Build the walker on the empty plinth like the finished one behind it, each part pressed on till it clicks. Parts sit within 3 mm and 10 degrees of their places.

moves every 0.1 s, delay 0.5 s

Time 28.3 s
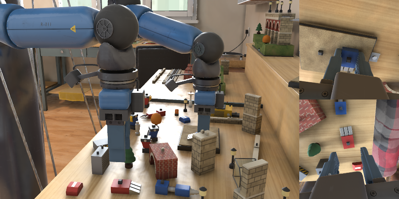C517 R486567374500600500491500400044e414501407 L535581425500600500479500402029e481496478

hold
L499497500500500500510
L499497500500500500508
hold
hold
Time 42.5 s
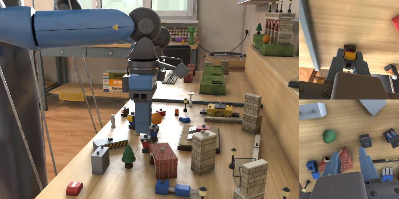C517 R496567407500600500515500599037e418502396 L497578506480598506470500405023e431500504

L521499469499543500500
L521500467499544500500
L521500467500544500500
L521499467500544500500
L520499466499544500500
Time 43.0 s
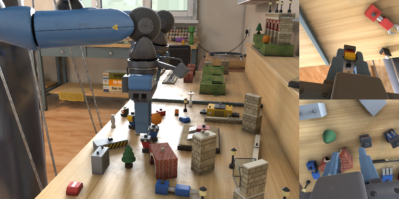C517 R496567407500600500515501599037e418502396 L503566497485598515431500428023e436501510

L521500466499545500500
L521500466500545500500
L521499466500544500500
L520499465499544500500
L520500464499544500500
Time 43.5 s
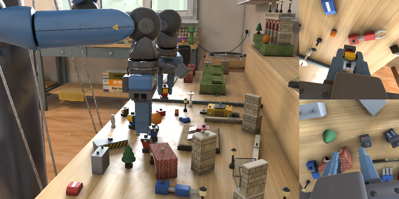C517 R496567407500600500515501599037e418502396 L514566478501598521400500504023e448503509

L520500464500545500500
L519499465500545500500
L518500466499543500500
L515502471499536500500
L512503478500528500500
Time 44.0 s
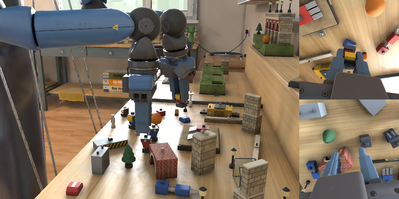C517 R496567407500600500515501599037e418502396 L526566459516598513438500578023e457503502

L507507487500517500500
L502509494499508500500
L500506498
hold
hold
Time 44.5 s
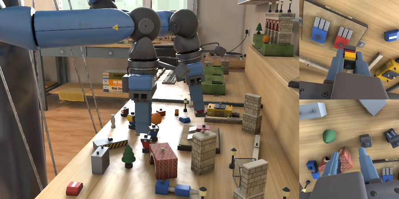C517 R496567407500600500515500599037e418502396 L535567441521598498510500600023e465503495

hold
L500501501
L499501501
L499501501
L499502500
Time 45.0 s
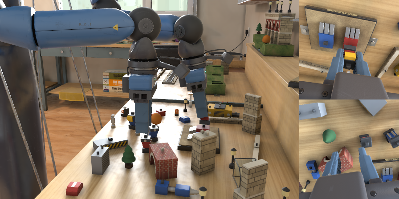C517 R496567407500600500515501599037e418502396 L537570438520598495522500598023e466502494

L499503500
L500504500
L500505500
L500505500
L500503500
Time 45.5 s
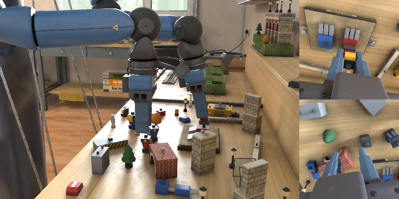C517 R496567407500600500515500599037e418502396 L536571439520598495521500598023e466502495

hold
hold
L500506500
L500510500
L499513500
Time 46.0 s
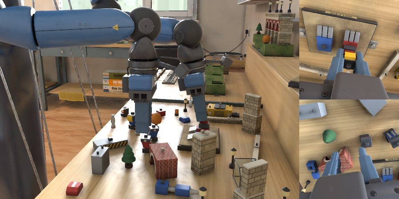C517 R496567407500600500515500599037e418502396 L536573439520598495521500598023e466502494

L500517501
L500517501
hold
hold
L500517501500500501500
hold
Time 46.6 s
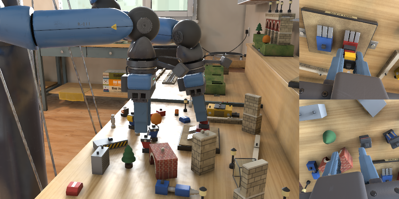C517 R496567407500600499515501599037e418502396 L536573439522597495521500598023e466502494

hold
L500510500
L500503500
L500500500
L500498500
hold
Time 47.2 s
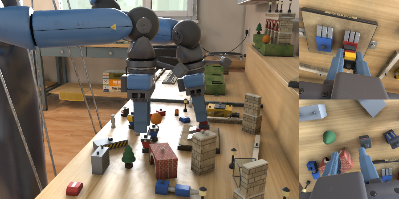C517 R496567407500600499515501599037e418502396 L536573439522598495521500598023e466502494

L500497500
hold
hold
L500497500500500500510
L499497500500500500508
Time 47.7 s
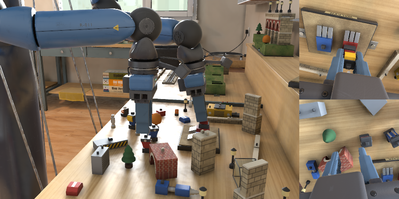C517 R496567407500600500515500599037e418502396 L536573439521598496521500598023e466503494

hold
hold
L499499501
hold
hold
hold
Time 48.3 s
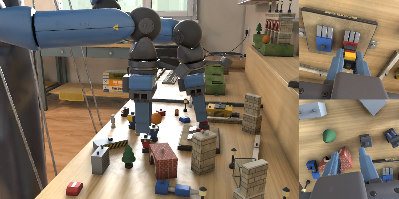C517 R496567407500600500515500599037e418502396 L536573439521598495521500598023e466502494

L500492500
L499481500500499500500
L498466502500495500500
L496456504501490501500
L492459507501478502500
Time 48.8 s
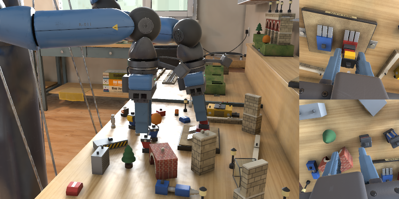C517 R496567407500600500515500599037e418502396 L536572439521598495521500598031e466502494

R500500502 L488470511500467502500
R502503509 L485485514500459502500
R503507518 L483496515500455502507
R504510522 L482500514499454502500
R504512521 L482500514498454502500
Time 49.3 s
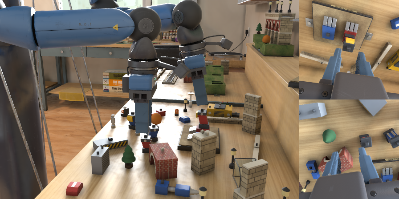C517 R496567407500600500515500599037e418502396 L535556440521598498509500600031e465503495

R502508513 L483500514498454502500
L483500514499454502500
R499500500 L482500513498454501500
L482500512498454501500
L482500512498454500500
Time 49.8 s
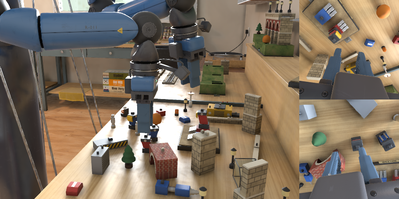C517 R498571415500600499515501599037e422503395 L526550447513599511434500575038e462503497

L483500512498454500500
L483500512498454500500
L483500512498454499500
L483500512498454498500
L484500512499454498500
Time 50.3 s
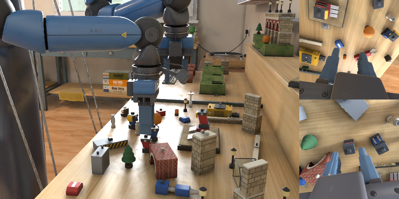C517 R498572417500600500515500599037e422503395 L516550455499599512401500488038e458503502

L484500512499454498500
L484500512499454498500
L485502512500454498500
L485506512500454498500
L485516512500454498500
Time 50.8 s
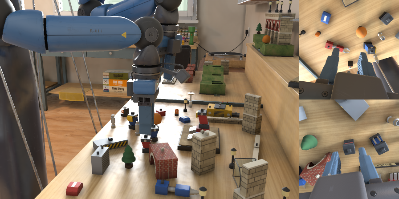C517 R498572417500600500515500599037e422503395 L507550461494600505439500421038e448503509

L485526512501454498500
L485534512501456498500
L487537511501461498500
L491529509501472499500
L494517505500482499500
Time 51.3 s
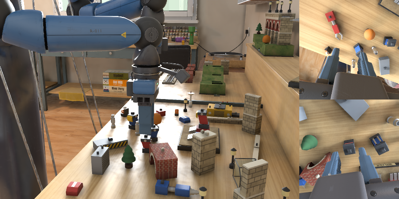C517 R498572417500600500515500599037e422503395 L499552468497600499523500403038e437500518

L497507502500491499500
hold
L500500500
hold
R500501500
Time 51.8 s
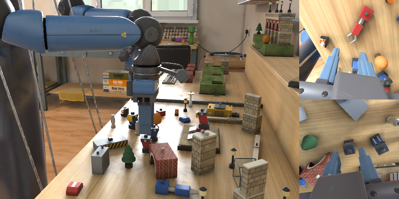C517 R498572417500600500515500599037e422503395 L492569474500600500580500439038e431498524

R500506500500499500500
R500511500
R501518500500499499500
R500522500
R500517500
R500510500
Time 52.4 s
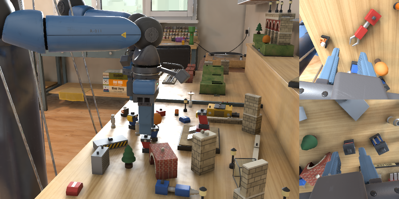C517 R498573417500600500515500599037e422503395 L492570474500600500582500443038e431498524

R500505500
hold
hold
R500500500500500500463
hold
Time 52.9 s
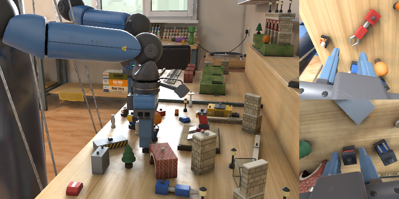C517 R498582417500600499513500599037e424503395 L492570474500600500582500443038e431498524

hold
hold
hold
hold
hold
hold
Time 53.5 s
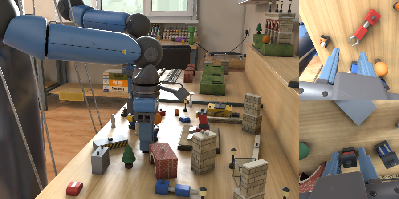C517 R498583417500600499514500599024e424503395 L492570474500600500582500443038e431498524

R500491500
R500479500
R502463501500504500500
R504452502500510501500
R508453505500522501500
R514462508500534500500
R518478511500542500500
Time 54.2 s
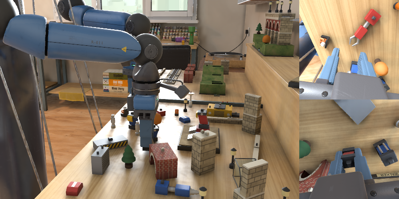C517 R498578417501600500514500599023e423503395 L492570474500600500582500443038e431498524

R520492511500546500500
R520498511500548500500
R519499512500548500500
R519500512500548499500
R519500511500548499500
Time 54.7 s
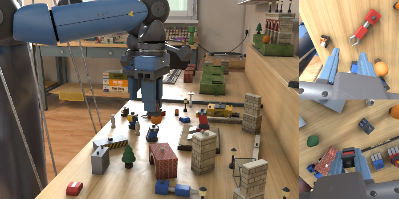C517 R504557420500600500559500581023e428503396 L492570474500600500582500443038e431498524

R519499511500548500500
R520499511500548500500
R520500511500548499500
R520500511500548499500
R519499512501548500500
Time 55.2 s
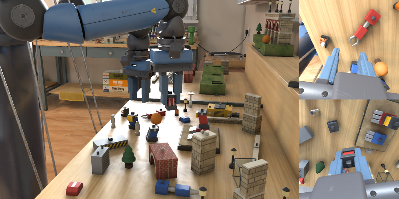C517 R515557427500600499600500502023e440503400 L492570474500600500582500443038e431498524

R519499512501547500500
R519500511500547499500
R519500511500547499500
R517501510500541500500
R513503508500533500500
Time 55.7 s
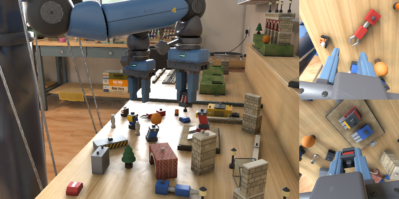C517 R526557433499600500562500422023e451501405 L492570474500600500582500443038e431498524

R508507504500521500500
R503510501500509500500
R500507500501503499500
hold
R500499500500500500500
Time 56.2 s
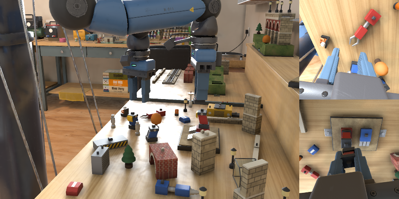C517 R536558438499600500487500401023e461498409 L492570474500600500582500443038e431498524

hold
hold
R501501500
R501501500
R501501500
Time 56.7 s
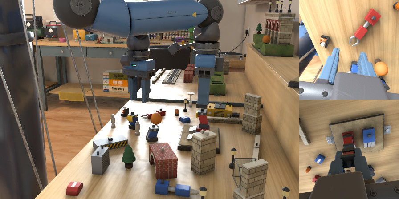C517 R536561439500600500479500402023e462498409 L492570474500600500582500443038e431498524

R500502500
R500503500
R500505500
R500505500
R500505500
